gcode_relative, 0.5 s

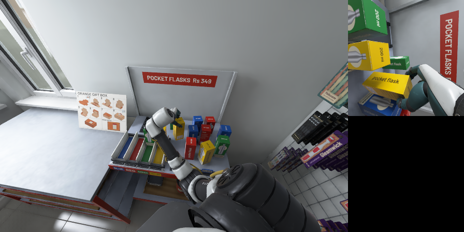R 436 -412 184, -22 -60 -77, 94 -35 0, 51, tips 16 13 124, 24 79 125, 7 78 125, -10 40 60, -21 39 54. Base. Head -40 40. Camera 59 -58 674, 58 -49 -65, -64 -77 0

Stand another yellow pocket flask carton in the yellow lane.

G91 G1 X12.5 Y12.0 Z100.3 A0.5 B0.1 C32.7 S36.0
M100 (thumb) -1.0 0.3 0.0
M100 (ring) -0.9 1.6 -2.1
M100 (little) -0.5 1.5 -2.0
